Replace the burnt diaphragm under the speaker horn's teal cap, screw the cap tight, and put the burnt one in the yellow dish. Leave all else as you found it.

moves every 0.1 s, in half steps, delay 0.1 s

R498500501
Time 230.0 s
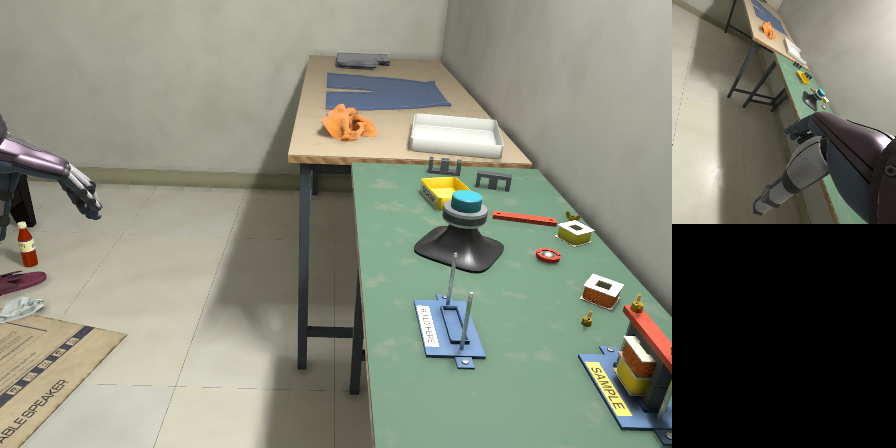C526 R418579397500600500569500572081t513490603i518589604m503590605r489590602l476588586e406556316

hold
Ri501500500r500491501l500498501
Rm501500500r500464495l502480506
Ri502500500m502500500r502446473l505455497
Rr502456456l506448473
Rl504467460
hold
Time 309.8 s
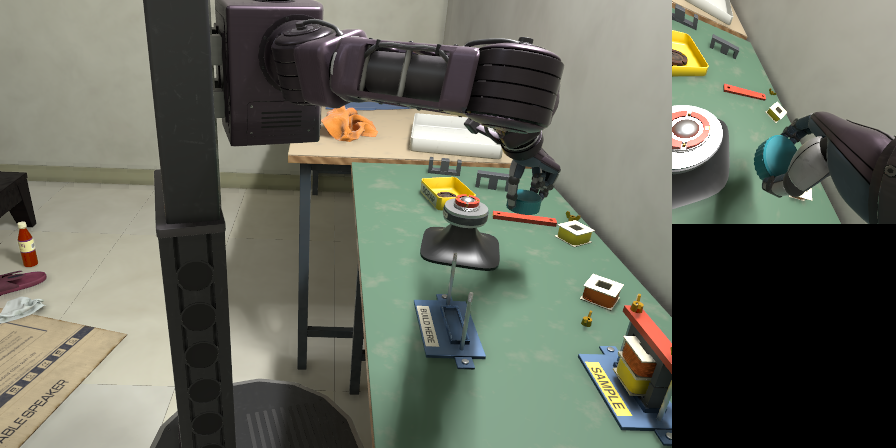C526 R587600479500600500581500558050t513509605i520572605m505572605r492534548l482534544e551536403

R465494564500476500500
R474496547500484500500
R484498528500490500500
R492498514
hold
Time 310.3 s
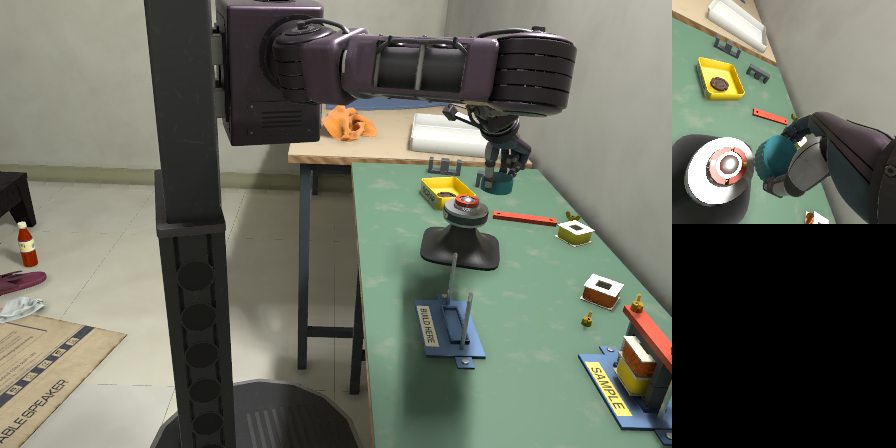C526 R580599493500600500569500572050t512509604i520572605m505572605r492535548l482535543e558534412

hold
R497502502500498500500
R481508504500488500500
R465514506500478500500
R450520510500468500500
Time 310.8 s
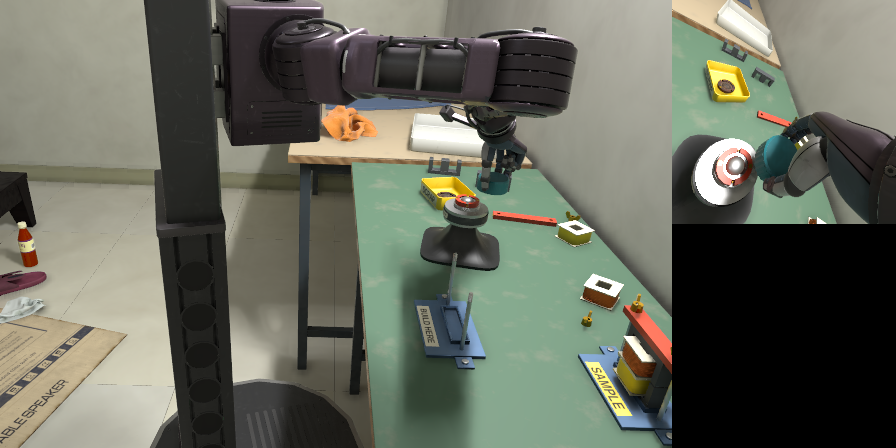C526 R578600494500600500565500576050t512509604i520572605m505572605r492535548l482535543e558535412

R445526513500464500500
R458534510500472500500
R476536507500486500500
R490532503
R497524502
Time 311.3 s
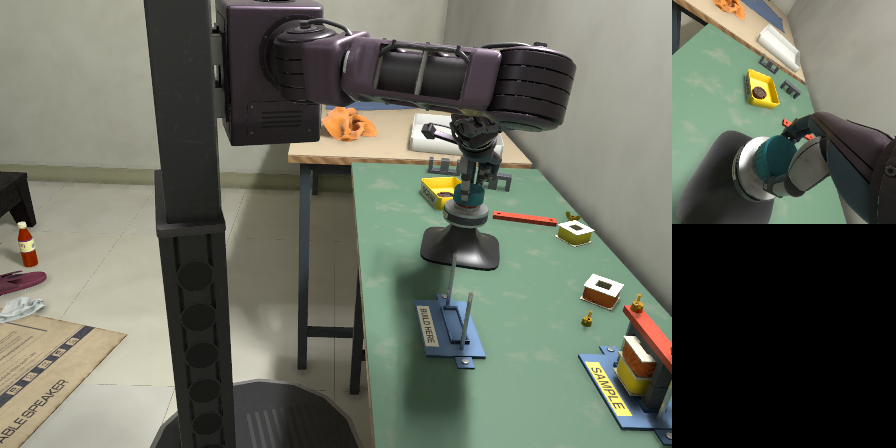C526 R569607496500600500548500588050t512509604i520572605m505572605r492535548l482535543e558538412

R498514501
Rt503524496i498488499m501487498r499501499
hold
hold
R500506500500518500500
R500506500500542500500
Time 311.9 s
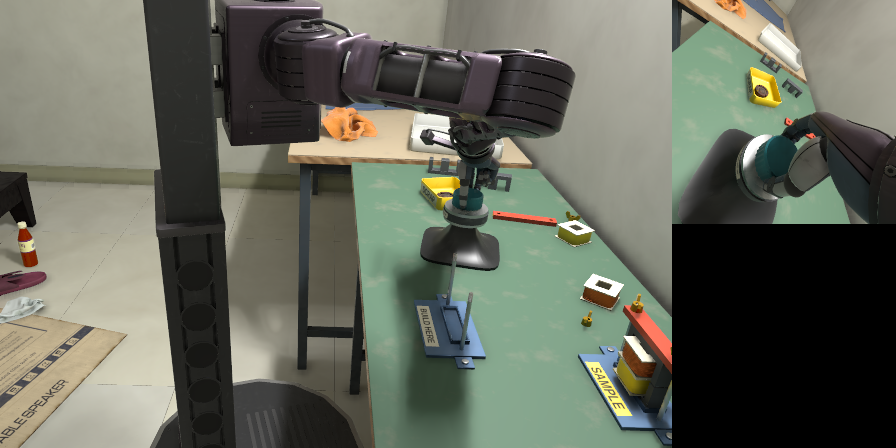C526 R569609496500600500548500588050t511509604i520571605m506572605r491536547l482535543e558540413

R498508501500574500500e515534526
R498508501499598503500e528534553
R497508502501606502500e540508583
R496508505501602502500
R495508503498602501500e543370680
